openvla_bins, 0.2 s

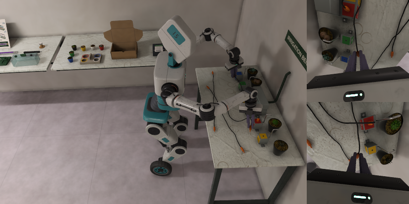R 632 156 1634, 20 82 53, 88 8 -46, 12. L 633 -210 1983, 23 54 81, -90 44 -3, 12. Base. Camera 1426, -6 -71 -71

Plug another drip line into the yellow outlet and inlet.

129 127 114 150 147 126 0 128 142 106 106 128 109 0 128 128 128
